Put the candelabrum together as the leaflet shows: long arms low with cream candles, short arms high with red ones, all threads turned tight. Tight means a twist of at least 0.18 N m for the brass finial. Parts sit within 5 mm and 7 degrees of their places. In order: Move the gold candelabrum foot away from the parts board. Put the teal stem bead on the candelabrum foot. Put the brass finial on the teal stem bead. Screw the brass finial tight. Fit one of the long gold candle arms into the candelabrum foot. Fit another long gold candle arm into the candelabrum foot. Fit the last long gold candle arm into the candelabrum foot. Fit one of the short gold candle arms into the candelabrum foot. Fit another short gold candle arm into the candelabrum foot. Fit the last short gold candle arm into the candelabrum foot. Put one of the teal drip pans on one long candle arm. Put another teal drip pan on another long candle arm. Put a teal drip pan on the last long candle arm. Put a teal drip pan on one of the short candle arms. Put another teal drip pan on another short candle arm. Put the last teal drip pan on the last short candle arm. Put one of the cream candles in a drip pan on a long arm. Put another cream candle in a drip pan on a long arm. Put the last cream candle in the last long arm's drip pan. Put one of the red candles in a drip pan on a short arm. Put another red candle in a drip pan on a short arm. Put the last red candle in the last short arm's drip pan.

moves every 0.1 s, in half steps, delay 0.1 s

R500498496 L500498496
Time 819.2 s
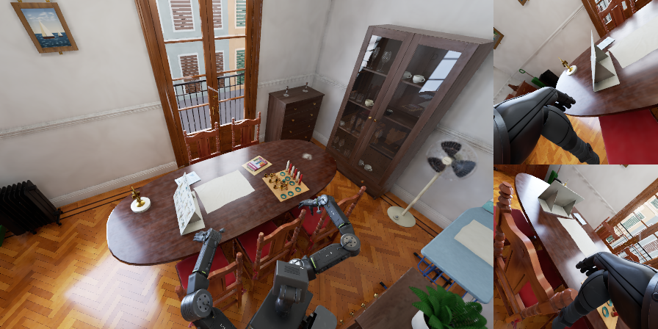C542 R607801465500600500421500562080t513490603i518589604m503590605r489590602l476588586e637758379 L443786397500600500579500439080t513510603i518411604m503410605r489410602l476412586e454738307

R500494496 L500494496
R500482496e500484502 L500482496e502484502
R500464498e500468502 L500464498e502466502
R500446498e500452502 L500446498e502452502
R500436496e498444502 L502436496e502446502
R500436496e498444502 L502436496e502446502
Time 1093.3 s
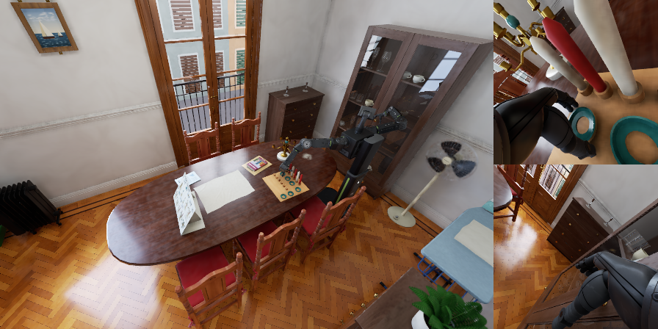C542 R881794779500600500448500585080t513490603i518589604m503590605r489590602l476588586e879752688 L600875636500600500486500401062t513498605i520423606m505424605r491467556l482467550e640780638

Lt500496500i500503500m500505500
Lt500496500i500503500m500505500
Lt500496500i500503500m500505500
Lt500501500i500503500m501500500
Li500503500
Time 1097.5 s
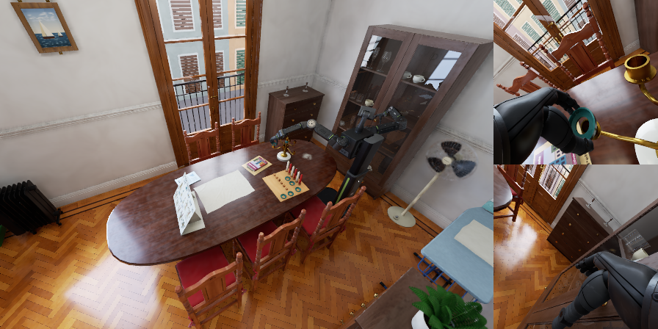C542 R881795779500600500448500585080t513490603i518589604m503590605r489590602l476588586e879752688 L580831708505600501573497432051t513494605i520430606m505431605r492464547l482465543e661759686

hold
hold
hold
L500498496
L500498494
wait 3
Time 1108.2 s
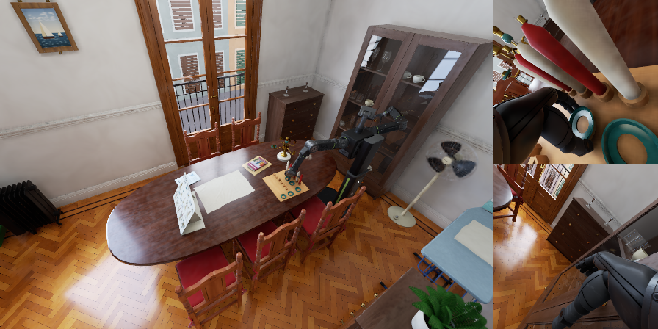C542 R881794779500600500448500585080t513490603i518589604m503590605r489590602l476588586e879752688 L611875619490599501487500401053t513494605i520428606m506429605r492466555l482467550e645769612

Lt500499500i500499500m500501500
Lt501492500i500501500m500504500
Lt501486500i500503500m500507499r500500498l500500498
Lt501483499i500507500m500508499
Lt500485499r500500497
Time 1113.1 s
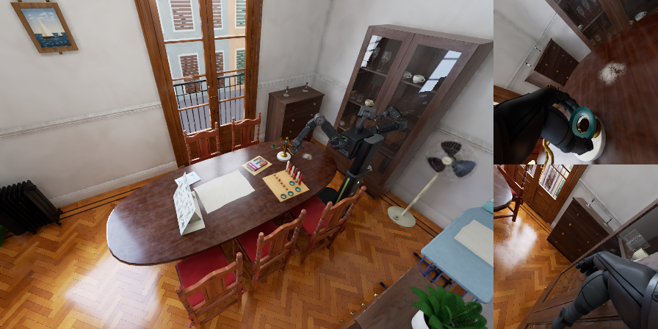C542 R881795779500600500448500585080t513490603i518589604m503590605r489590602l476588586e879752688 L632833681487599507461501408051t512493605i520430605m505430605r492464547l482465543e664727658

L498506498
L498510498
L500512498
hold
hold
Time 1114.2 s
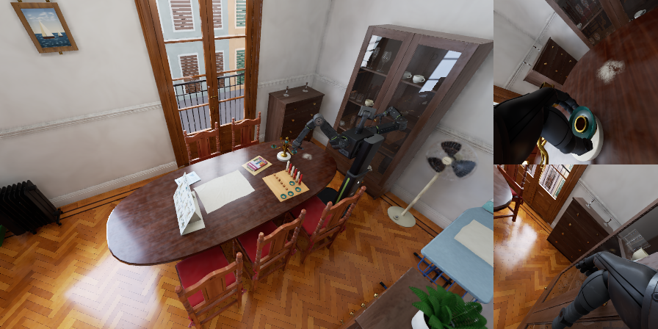C542 R881795779500600500448500585080t513490603i518589604m503590605r489590602l476588586e879752688 L632837681487599507461501408051t512493604i520430605m505430605r492464547l482464542e661730657

L500514498
L500506498
hold
hold
hold
Lt501488499i500505500m500506499
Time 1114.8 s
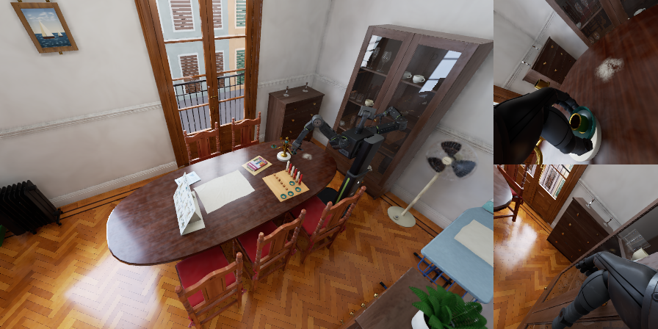C542 R881795779500600500448500585080t513490603i518589604m503590605r489590602l476588586e879752688 L632840681487599507461501408051t512494604i520429605m505429605r492464547l482464542e660732657

Lt500496500i500502500m500502500
Lt500501500i500499500m500499500
Lt500501500i500499500m500499500
Lt500501500i500498500m500498500
Lt500502500i500497500m500497500
Lt500505500i500494500m500494500r500501501l500501501
Li500494500m500494500l501503502
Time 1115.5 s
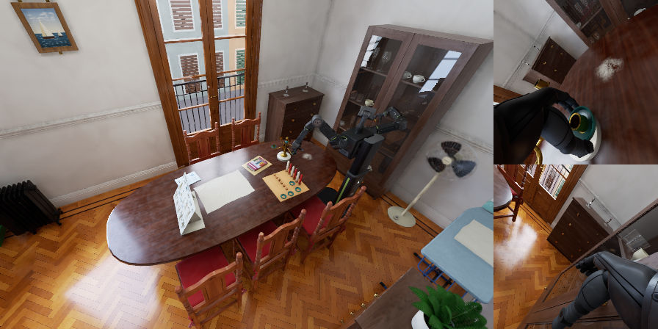C542 R881795779500600500448500585080t513490603i518589604m503590605r489590602l476588586e879752688 L632840681487599507461501408059t512497604i520425605m505425605r492464547l482465542e660732657

Lm500496500r500501505l500501503
Lr500501504l500501505
L500496498
L500476498r500501504
L500452498r500500504
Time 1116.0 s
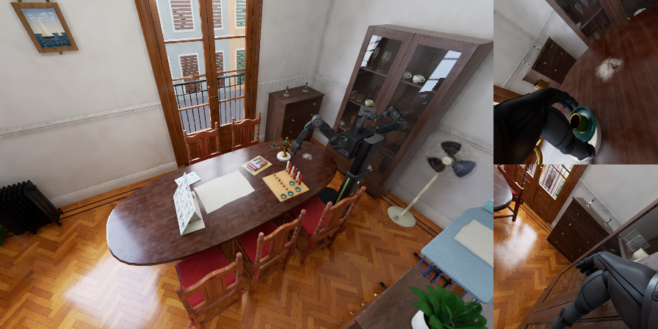C542 R881795779500600500448500585080t513490603i518589604m503590605r489590602l476588586e879752688 L632839681487599507461501408066t512500604i520421605m505421605r492466552l482467548e661731657

L500438498l501500501
L500440498
L500460498l500500501
L500480496l500500501
hold
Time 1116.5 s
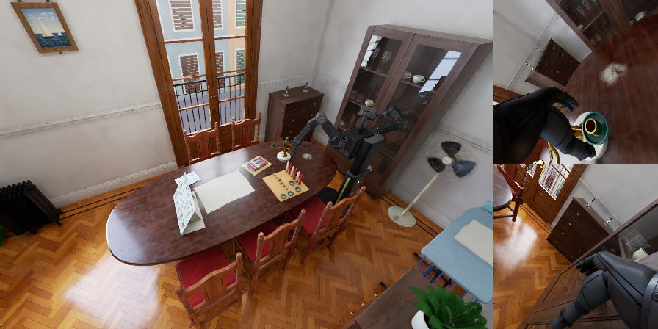C542 R881795779500600500448500585080t513490603i518589604m503590605r489590602l476588586e879752688 L632829681487599507461501408066t512500604i520421605m505421605r492466555l482467549e667725658

hold
hold
hold
L497498478500496498500t501501500i500499500m500499500
L493496456498492498500
L489492422498488496500
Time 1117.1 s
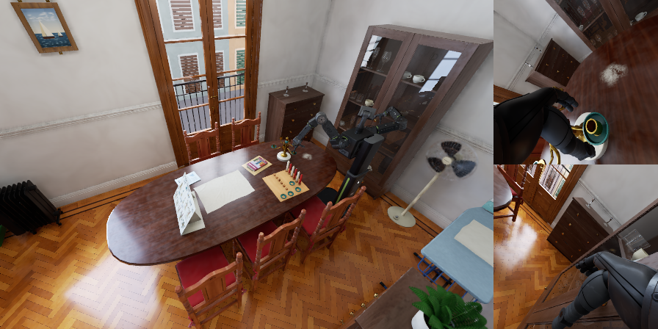C542 R881795779500600500448500585080t513490603i518589604m503590605r489590602l476588586e879752688 L632828680487599507462501407067t512501604i520421605m505421605r492466555l482467550e667724657

L485490397498484496500
L482488377498482494500e488496446
L480488369496480494500e486500444
L478488365496480492500
L480488363496478492500
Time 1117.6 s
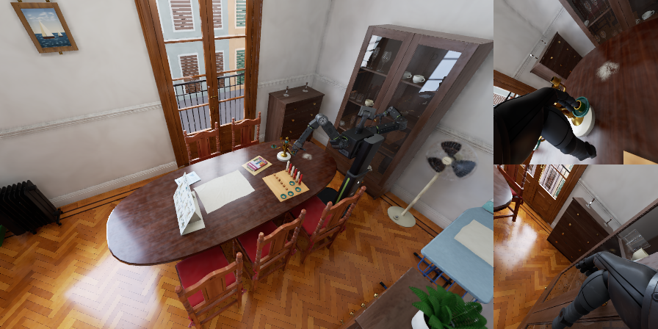C542 R881795779500600500448500585080t513490603i518589604m503590605r489590602l476588586e879752688 L628826657490599504474501404068t513501604i520420605m505421605r492466555l482467550e664724646

L480486363496478492500
L480488363496478494500
L478492363496478494500
L478502363496480494500
L480520367498480492500
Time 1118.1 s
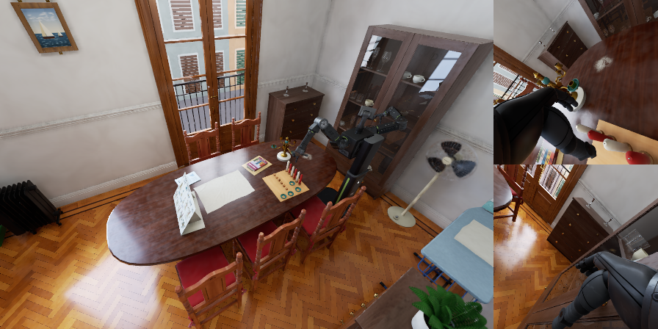C542 R881795779500600500448500585080t513490603i518589604m503590605r489590602l476588586e879752688 L624824629495600501489501401068t513501604i520420605m505421605r492466555l482467550e660728635

L482542373498480494500
L484570389498482494500e463570423
L487594410498486496500e464580425
L490614436498490498500e466586431
L493624460e470590441
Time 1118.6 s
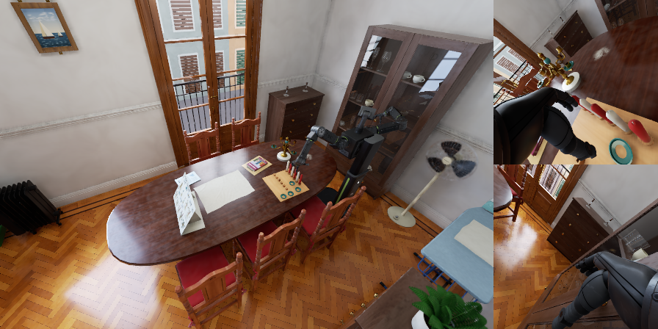C542 R881794778500600500448500585080t513490603i518589604m503590605r489590602l476588586e879752688 L621836606500600501502501400068t513501604i520420605m505421605r492466555l482467550e652743619

L497626480e476588449
L498618492e481584455
L500594498e489566466
L500568500e495548472
L500540500
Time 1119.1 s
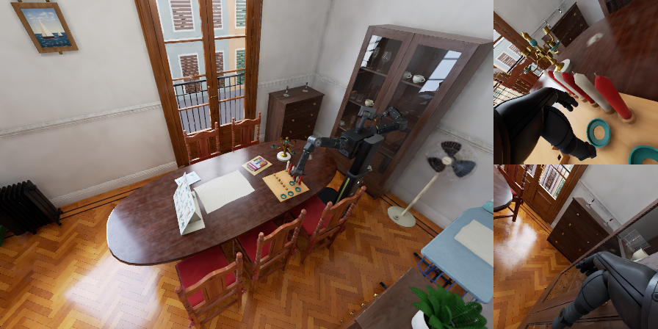C542 R881794778500600500448500585080t513490603i518589604m503590605r489590602l476588586e879752688 L620860602500600501503501400068t513501604i520420605m505421605r492466555l482467550e648759610

L500518500
L500504500498500500500
hold
hold
hold
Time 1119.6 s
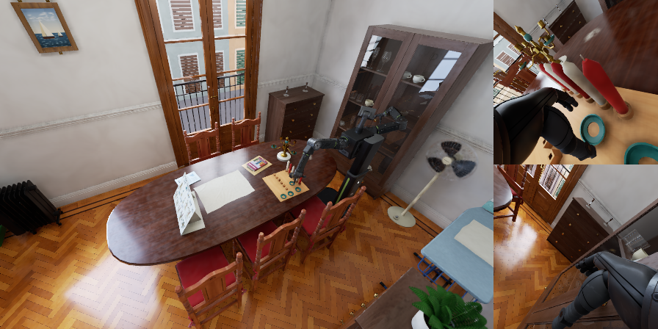C542 R881794779500600500448500585080t513490603i518589604m503590605r489590602l476588586e879752688 L620863602500600500504500400068t513501604i520420605m505421605r492466555l482467550e648760609

hold
hold
L502500502
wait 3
L498516502
L496532502
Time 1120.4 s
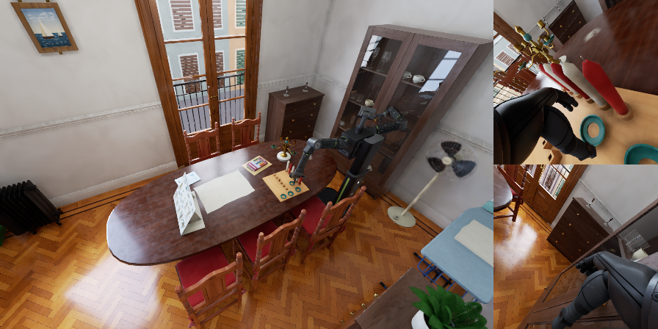C542 R881794779500600500448500585080t513490603i518589604m503590605r489590602l476588586e879752688 L620863602500600500504500400068t513501604i520420605m505421605r492466555l482467550e648761609

L496546502
L496548502
L498544502
L500538502
L502524500
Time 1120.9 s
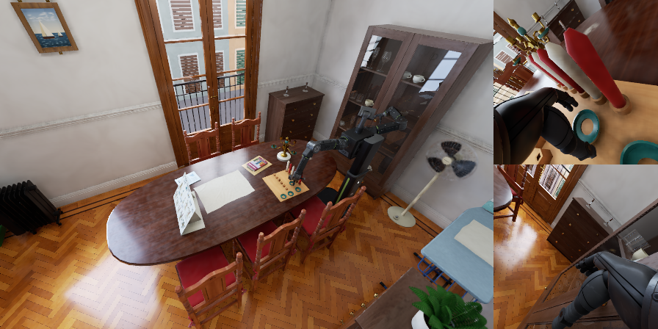C542 R881794778500600500448500585080t513490603i518589604m503590605r489590602l476588586e879752688 L619873603500600500503500400068t513501604i520420605m505421605r492466555l482467550e648768605

hold
hold
L500500500
Lt500496500i500503500m500503500
Lt500494500i500505500m500505500
Li500505500m500505500
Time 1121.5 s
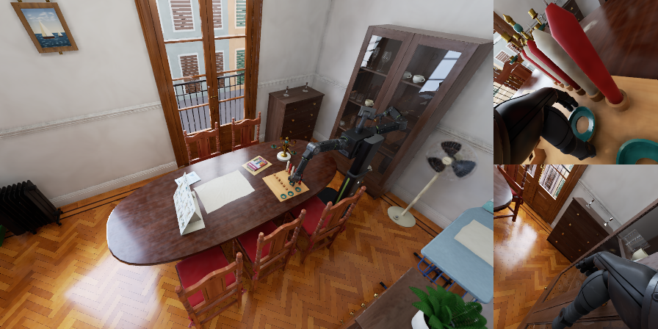C542 R881794778500600500448500585080t513490603i518589604m503590605r489590602l476588586e879752688 L619875603500600500504500400062t513498604i520423605m505423605r492466555l482467550e648770605

Lt500494500i500505500m500505500
Lt500495500i500505500m500505500
Lt500495500i500505500m500505500
Lt500499500i500501500m500501500
Lt500493500i500502500m500502500
Lt500487499i499505500m500504499r500500497l500500498
Lt501483499i499508500m500507499l501500498
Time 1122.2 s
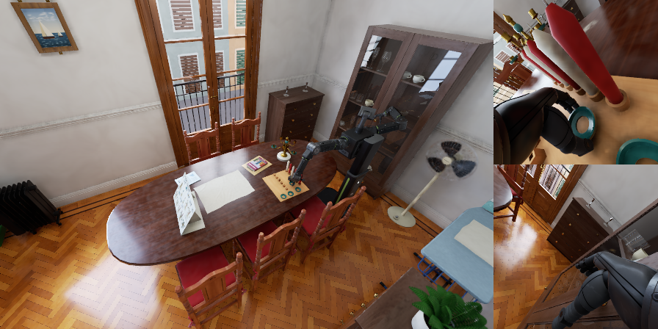C542 R881794778500600500448500585080t513490603i518589604m503590605r489590602l476588586e879752688 L619875603500600500504500400052t513493604i520428605m505428605r492466555l482467549e648770605

hold
Lt501484499i499509500m500509499r500500498l501500498
Lr500500498
Lt501484498r500500498l500500498
hold
Lr500500498l500500498
hold
L500492500
L500476500r500499498l500499499
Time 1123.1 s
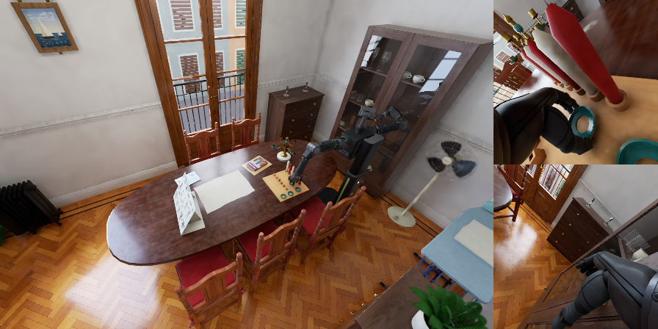C542 R881794778500600500448500585080t513490603i518589604m503590605r489590602l476588586e879752688 L619875603500600500504500400050t513492604i520429606m505429605r492466549l482467544e648769605

L500452500
L500426500
L502400500
L500376502
L500362504r499499499l500499499
